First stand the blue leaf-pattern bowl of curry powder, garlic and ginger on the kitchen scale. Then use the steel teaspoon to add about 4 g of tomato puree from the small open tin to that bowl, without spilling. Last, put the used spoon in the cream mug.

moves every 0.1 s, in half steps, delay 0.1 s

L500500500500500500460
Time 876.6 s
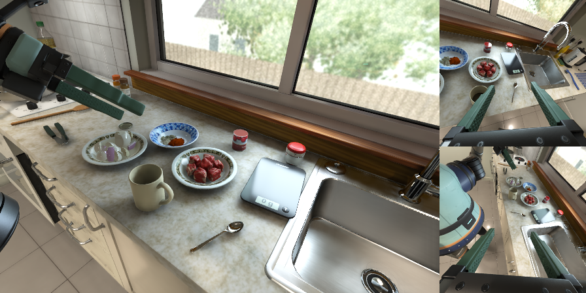C534 R545525246459566563576486564080e564536158 L470541332572561532565457437080e380558318

L499502506498498498460
L494508519496492498460
L489516531491486495465
L486524544489480493500
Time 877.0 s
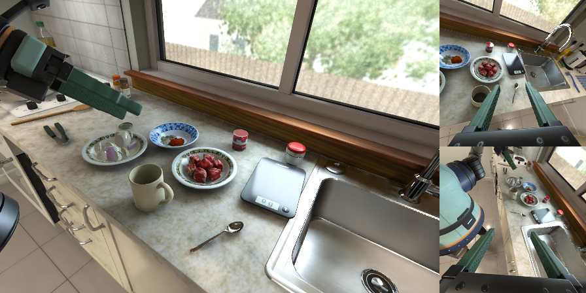C534 R545525246459566563576486564080e564536158 L469542334572561533566454441051e380559317

L483534556485472489500
L478544568483466488500
L475550579481460486500
L472554587476456484500e491516465
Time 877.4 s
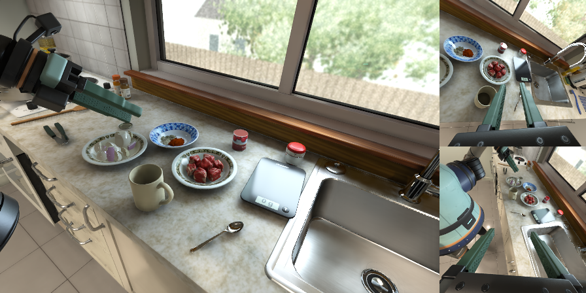C534 R545525246459566563576486564080e564536158 L465550347569560541573442462030e376564308

L468556591476454484500e496510476
L469556593476454484500e497502486
L468554591476454484500e500496500
L468556591474452484500e501496512
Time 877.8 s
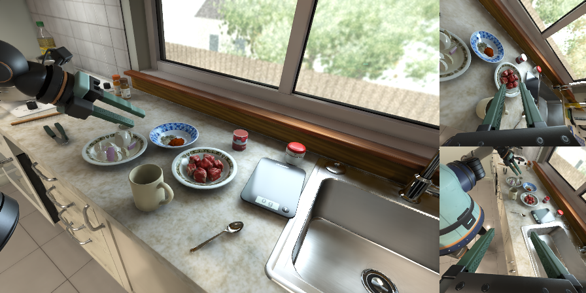C534 R545525246459566563576486564080e564536158 L459562367561560552571430499030e375566302

L468556591476454484500e506494520
L470556589476454484500e509494527
L472556585479456486500e511496531
L475554577481462488500e513498533
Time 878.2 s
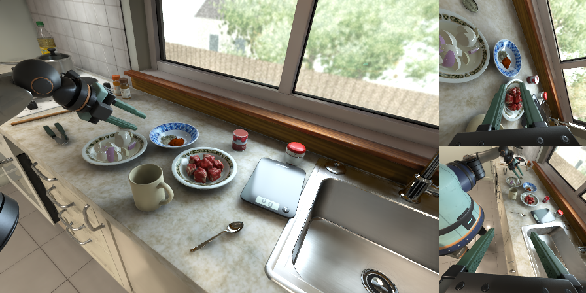C534 R545525246459566563576486564080e564536158 L453574387549564559556425535030e376565306

L480556568483468488500e513500529
L486562560487472489500e512502525
L494566547491480495500e512506521
L503570534496488498500e512508517
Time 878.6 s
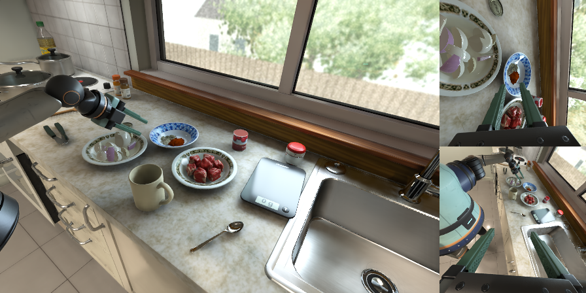C534 R545525246459566563576486564080e564536158 L449587401541568561540426555030e379565312

L506562520e507508507
L505544510e504508504
L503526506500500500500
hold
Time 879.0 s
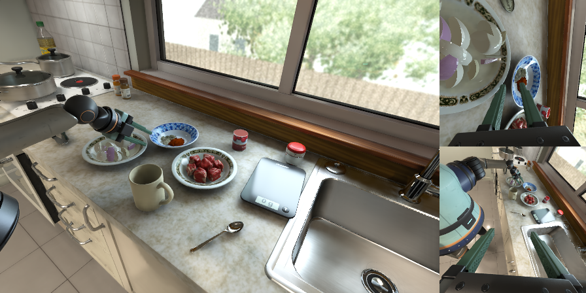C534 R545525246459566563576486564080e564536158 L450599405540568562537427557030e381567314

hold
hold
hold
L502498498
L507492487
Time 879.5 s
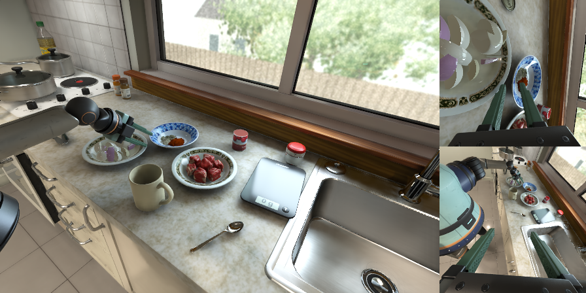C534 R545525246459566563576486564080e564536158 L450600405540568561537427557030e381567315

L514488479
L523500484
L530516499
L530528515e516506523
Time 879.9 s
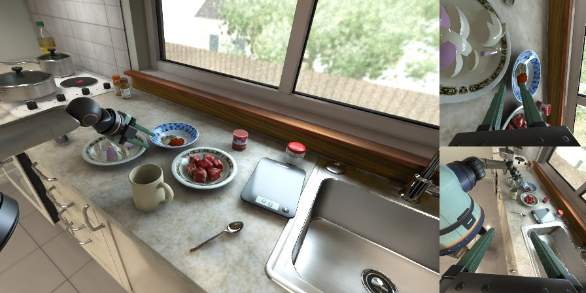C534 R545525246459566563576486564080e564536158 L454599402540568561537427557030e381567315

L523536526e518508524
L517532527
L512526521
L507514511
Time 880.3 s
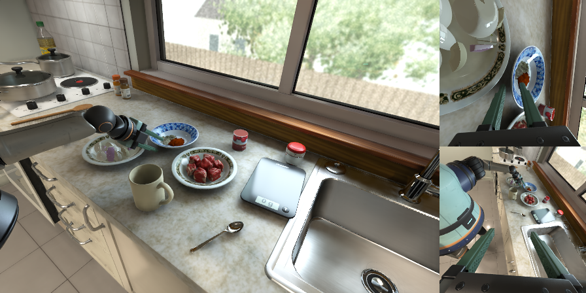C534 R545525246459566563576486564080e564536158 L459606407540568561537427557030e384567320

hold
hold
hold
L500500498500500500470
hold
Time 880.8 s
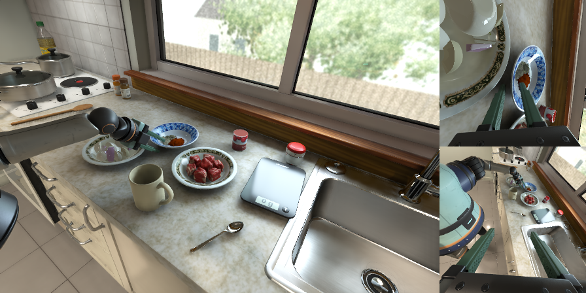C534 R545525246459566563576486564080e564536158 L459607408540568561537427557029e385567321

L500500500
hold
hold
hold
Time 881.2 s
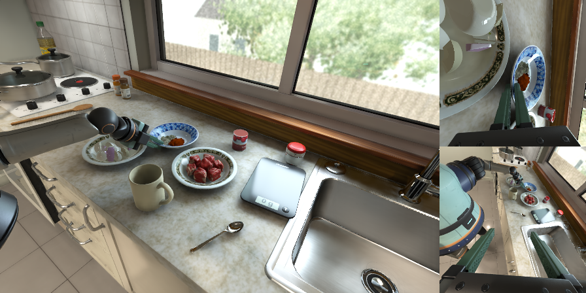C534 R545525246459566563576486564080e564536158 L459607408540568562537427557007e385567321

hold
L500502500498500500500
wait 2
L500498500502500498500
L500492500508500495500
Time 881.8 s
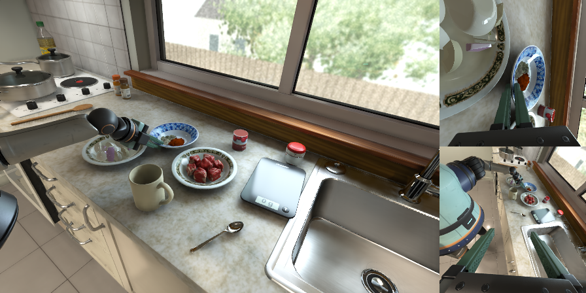C534 R545525246459566563576486564080e564536158 L459607408540567562537426557006e385567321

L500484500513500493500
L502478502517500488500
L502466502515500489500e494520476
L504444502513500491500e497512484
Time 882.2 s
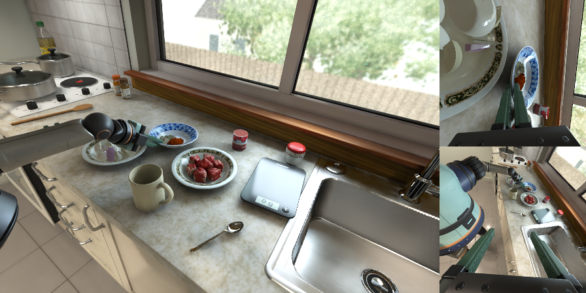C534 R545525246459566563576486564080e564536158 L459604408544559567532420550005e383570317

L508426497510502495500e498496498
L517416492506504497500e499482512
L548432477502512498500e506482522
L577452463502520498500e513488527
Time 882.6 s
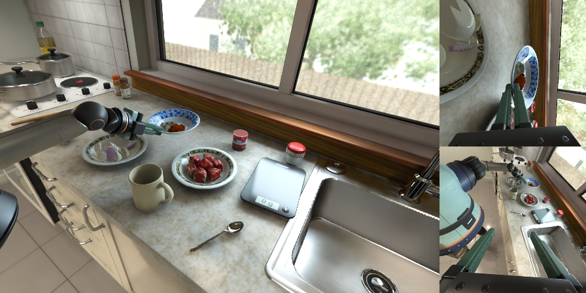C534 R545525246459566563576486564080e564536158 L461590407547554570530416545004e383569316

L590474457504522500500e517488533
L596488453502522500500e521488536
L596494453502524498500e523486536
L596498453502524498500e528482540
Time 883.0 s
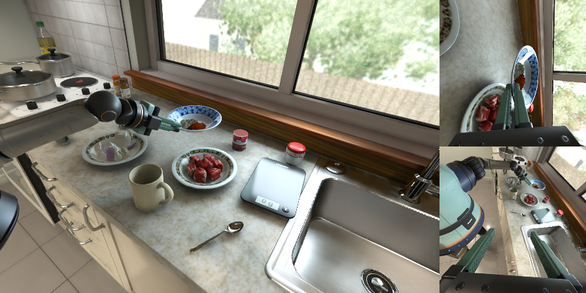C534 R545525246459566563576486564080e564536158 L480584398557554562536416539004e387566324

L594500453502522498500e534480543
L596498451502524498500e538478545
L596498449502524498500
L594500451502524500500
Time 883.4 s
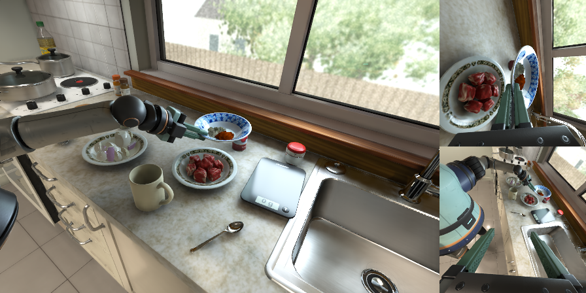C534 R545525246459566563576486564080e564536158 L501584387568553551542415532004e394562333

L594500453500524500500
L592500453500522498500
L586500454502522498500
L578502456502520498500
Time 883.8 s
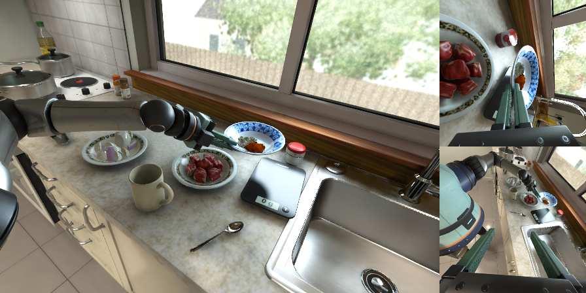C534 R545525246459566563576486564080e564536158 L521584377575554538548416524004e405551344

L569508463500516498500
L555516471500514498500
L538532480502510498500
Re502500500 L521544490502506498500e527502508
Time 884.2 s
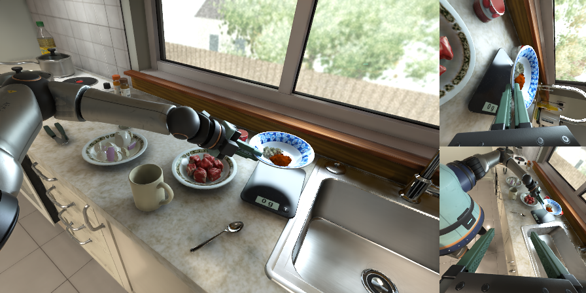C534 R545525246459566563576486564080e564536158 L536587368580553528550416518004e418543350

L508544495
L500532498
L500512500
hold
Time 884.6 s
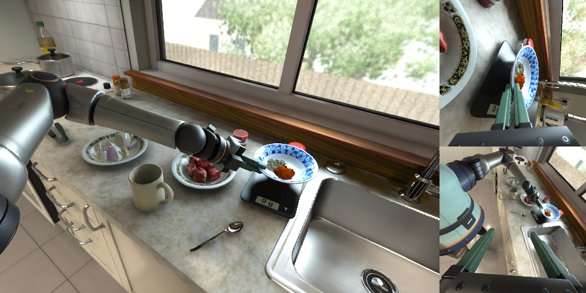C534 R545525246459566563576486564080e564536158 L539596367581553526551415516004e423543351

hold
hold
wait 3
L498496500
hold
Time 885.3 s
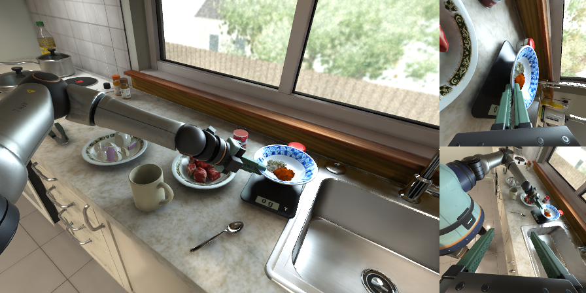C534 R545525246459566563576486564080e564536158 L539596367581553526551415516004e423543351

L500496500
hold
hold
L500508502
L502518502502500500500
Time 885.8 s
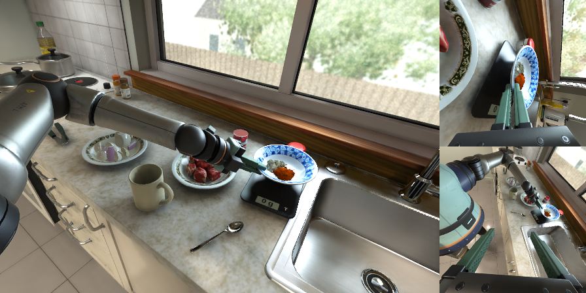C534 R545525246459566563576486564080e564536158 L539596367581553526551415516004e423543351

L502520500502500502500
L502516500
L500514500
L500512500500500500517
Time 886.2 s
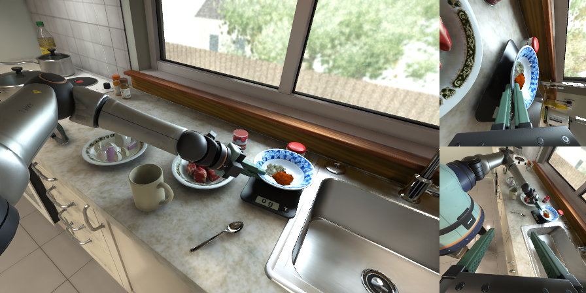C534 R545525246459566563576486564080e564536158 L540601367580554526552416516004e425544352

L500506500
hold
hold
hold
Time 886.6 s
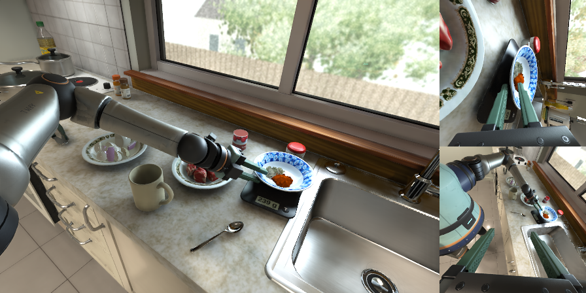C534 R545525246459566563576486564080e564536158 L540602367580554526552416516021e425544352

hold
hold
hold
L500502500
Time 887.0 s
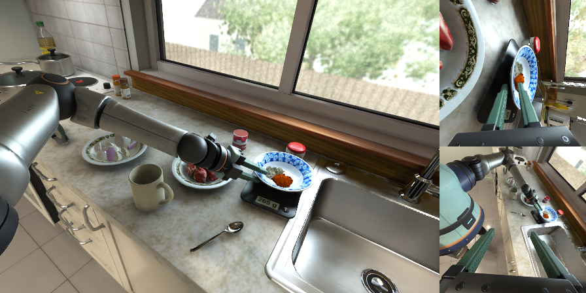C534 R545525246459566563576486564080e564536158 L540602367580554526552416516021e425544352

hold
hold
hold
L490492497
L477482492
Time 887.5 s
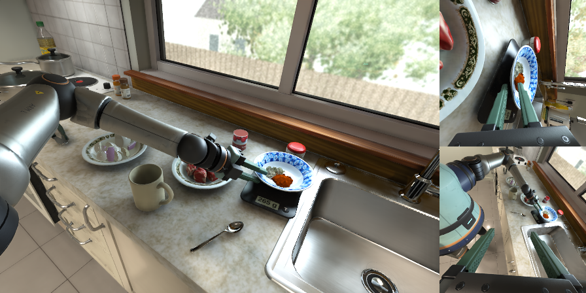C534 R545525246459566563576486564080e564536158 L540602367580554526552416516021e425544352

L462472485500502502500
L456468478503506506508
L459470472507512511500
L464476463512520517500
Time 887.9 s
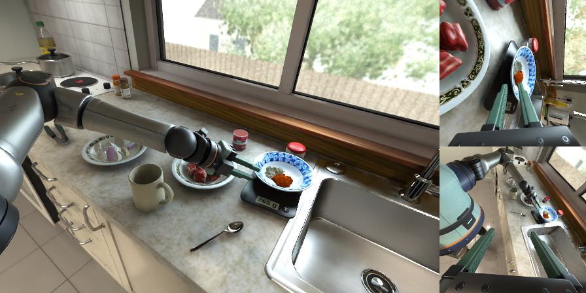C534 R545525246459566563576486564080e564536158 L532597364579555525554417514027e416545349

L466478455514528523500
L465480449517532527500
L465484445521536528500
L469490445521538530500
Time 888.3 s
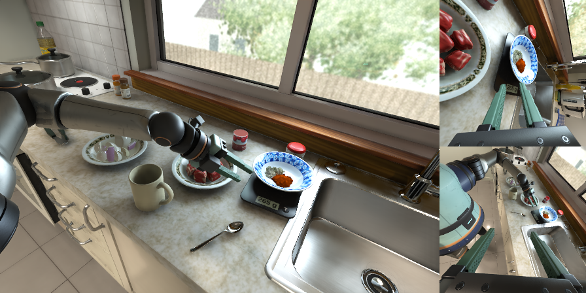C534 R545525246459566563576486564080e564536158 L524592355574565518567426494029e409547346

L473494446521538530500
L475494448521536530500
L475496450523536530500
L475496450523538532500
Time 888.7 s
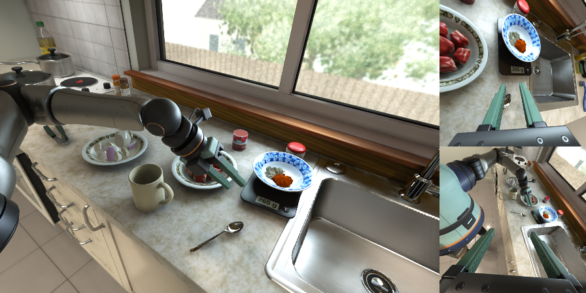C534 R545525246459566563576486564080e564536158 L518590343562578510575445463029e410546347

L477498452521536530500
L477498452521536530500
L478500454521534530500
L480502458519532528500
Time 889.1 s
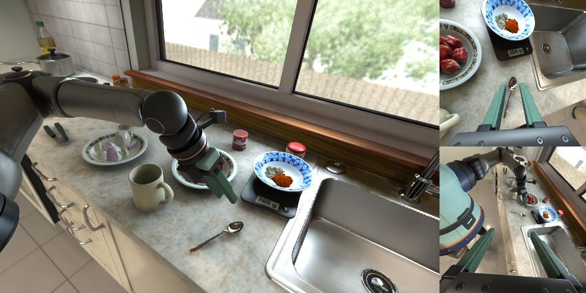C534 R545525246459566563576486564080e564536158 L512589332546588510570471435029e418542350

L482506461516530525500e547470510
L485510465514528521500
L488522475512520517500
L490538481509514513500
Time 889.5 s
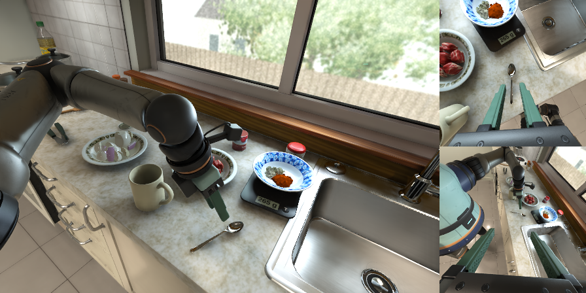C534 R545525246459566563576486564080e564536158 L508591323531594514556493417029e428536352

L495538490505508508500
L500530498
L500518500
hold
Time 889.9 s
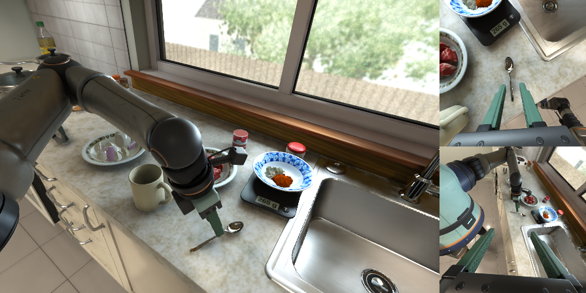C534 R545525246459566563576486564080e564536158 L506598321526595516550501413029e433536353

hold
hold
hold
L498512502500500500492
L496528504
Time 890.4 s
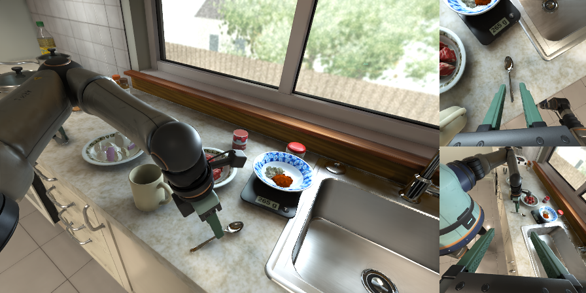C534 R545525246459566563576486564080e564536158 L506599321526595515550500414029e433537353

L494542505
L495546507500498498500
L496540504
L496532502
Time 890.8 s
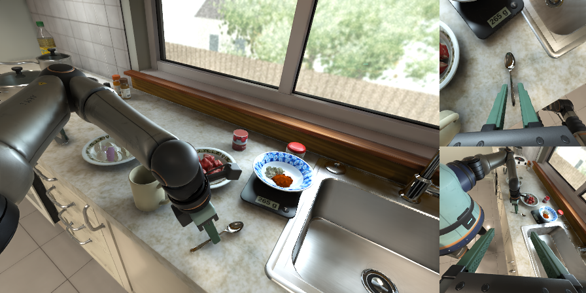C534 R545525246459566563576486564080e564536158 L505608322527595515551500414021e432540353

L498522502502500500500
L498520502
L500518500
L500516500
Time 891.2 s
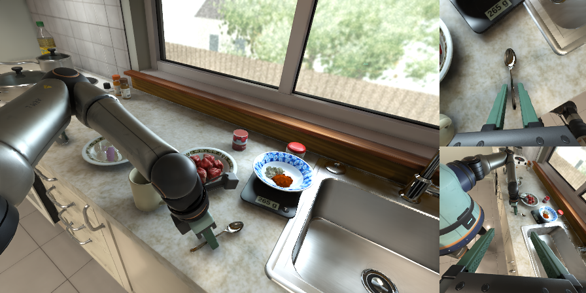C534 R545525246459566563576486564080e564536158 L505613322527595516551500414021e432541353

L500514500
hold
hold
L500508502498500502492
L500504502
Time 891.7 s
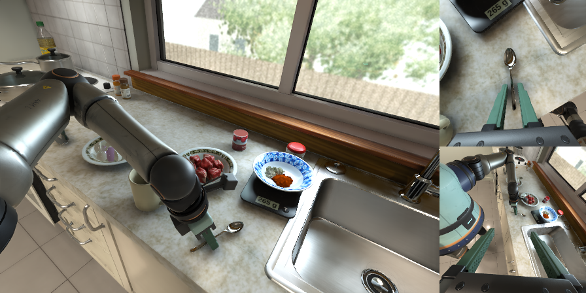C534 R544525246459566563576486564080e564536158 L505613322528595516551500414021e432542353

L498502504502500502493
L498502504502500502494
L498502504500498502496
L498502502500498500497
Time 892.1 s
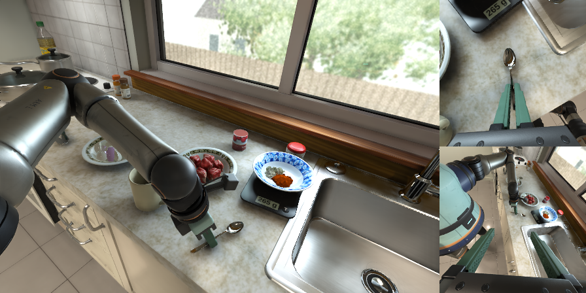C534 R545525246459566563576486564080e564536158 L505613322527595516551500414007e432542353

hold
hold
L500502500500500502497
hold
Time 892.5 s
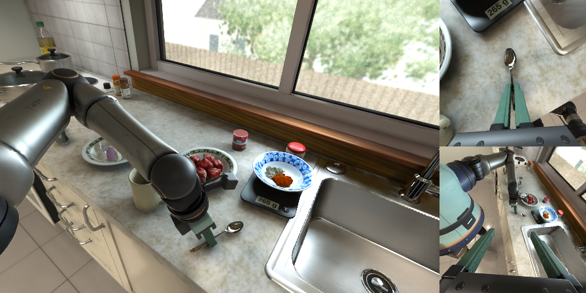C534 R545525246459566563576486564080e564536158 L505613322527595516552500414006e432542353

hold
L500486502
L500466504
L502442504500496498500
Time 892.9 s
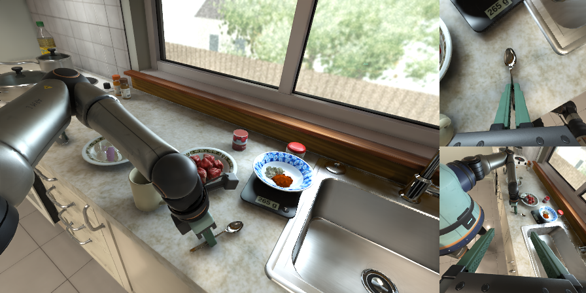C534 R545525246459566563576486564080e564536158 L505612322526595516552500414006e432541353

L503422508500494498500
L506408526498484496500e482478496
L510408545493470495500e482480496
L516426565491460493500e487484495
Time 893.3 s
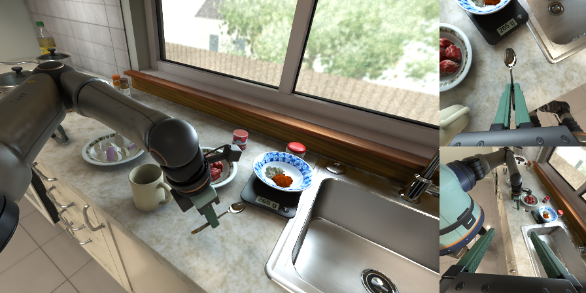C534 R545525246459566563576486564080e564536158 L506596326527595517557498418006e429538352

L519448577491452493500e496490498
L520464584491448491500
L520476584491448491500
L520484584493448491500
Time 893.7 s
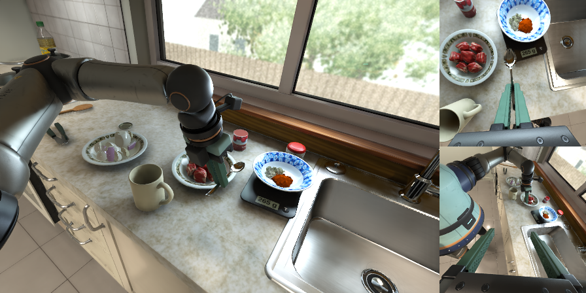C534 R545525246459566563576486564080e564536158 L510584341526595519581489442006e427536352

L520488584493448491500
L520490584493448489500
L520490584491448489500
L520492584491448489500
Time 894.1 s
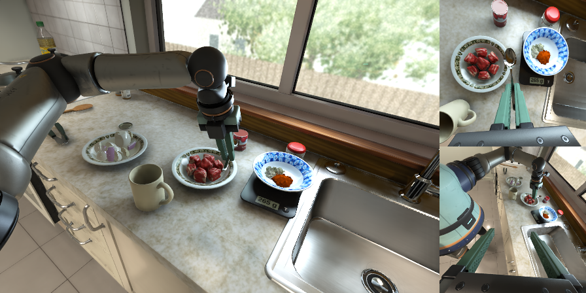C534 R545525246459566563576486564080e564536158 L515581360524594523596480479006e430535352

L520496584493448491500
L520502583493448491500
L520506581493450491500e538486500
L517510577493454491500
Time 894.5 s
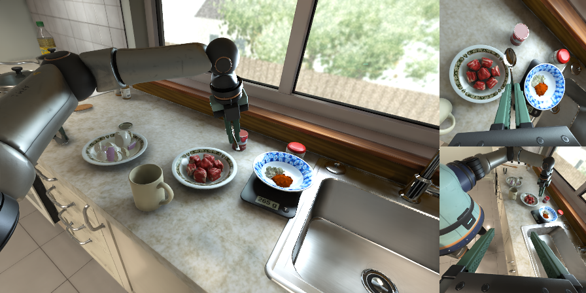C534 R545525246459566563576486564080e564536158 L519580379522595525595474519006e437534353

L517512571493456491500
L513516557495464492500
L510512545497472494500
L507508531498480496500
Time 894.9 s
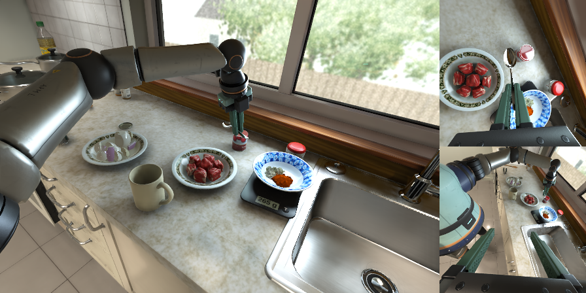C534 R545525246459566563576486564080e564536158 L523583394519595525582470549006e446532353

L506504520498486498500
L503502510
hold
hold
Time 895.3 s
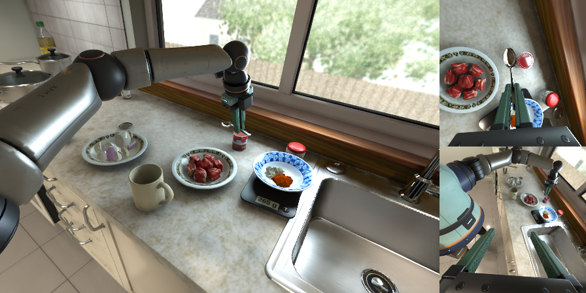C534 R545525246459566563576486564080e564536158 L524584399518595526575470559006e450532353

L500500500
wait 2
L508500503499498494500
L516502504497498488500
L529504507492496483500
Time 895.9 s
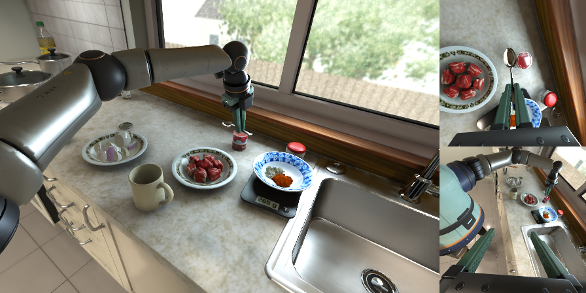C534 R545525246459566563576486564080e564536158 L526584399520594526574468559006e450533353

L539504508488496477500
L547504510485496473500
L551504511485494469500
L547504514487494469500
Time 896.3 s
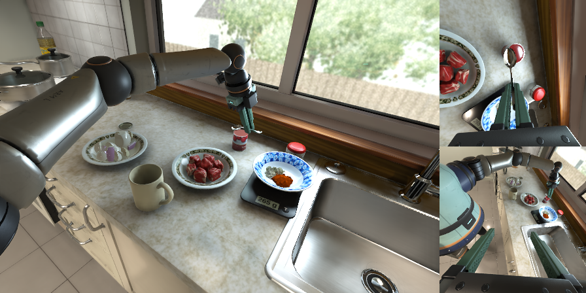C534 R545525246459566563576486564080e564536158 L534585401536592517565462565006e452535353

L538504515485494473500
L519508512486498481500
L503512512489500487500
L493514513491500493500
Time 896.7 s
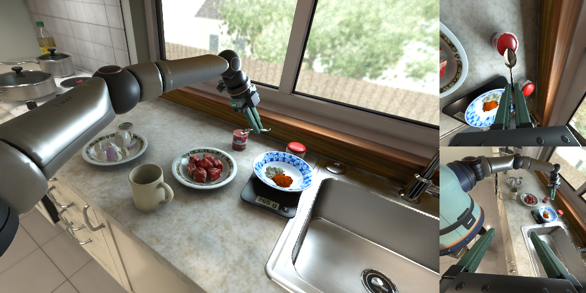C534 R545525246459566563576486564080e564536158 L541586404551585509556459572006e456539352

L489514513496500496500
L491512513
L491512513
L495508507
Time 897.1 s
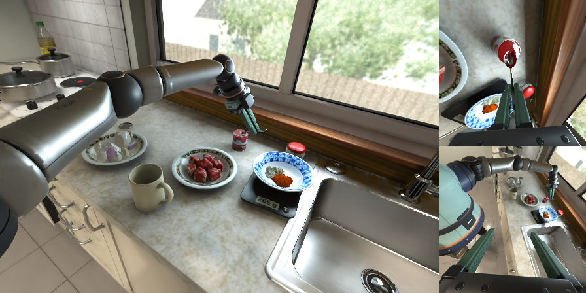C534 R545525246459566563576486564080e564536158 L539589407553584507555459573006e457541352

hold
L500500500
hold
hold
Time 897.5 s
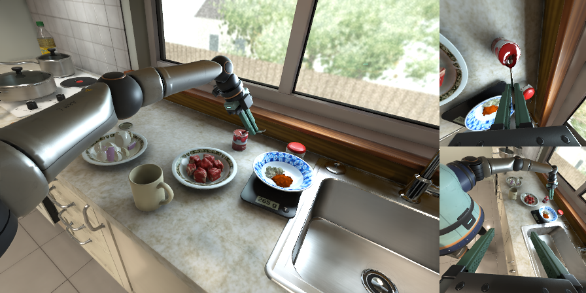C534 R545525246459566563576486564080e564536158 L538590408553584507555459573006e457541352

hold
L498502502
L498504504
L498504504
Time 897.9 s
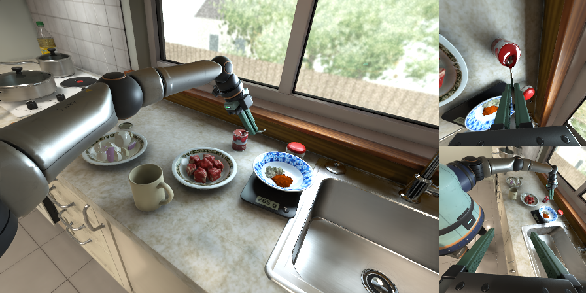C534 R545525246459566563576486564080e564536158 L538590408553584507555459573006e457542352

hold
L500502498503500506500
L502504498505502510500
L502506496509504515500e516486497
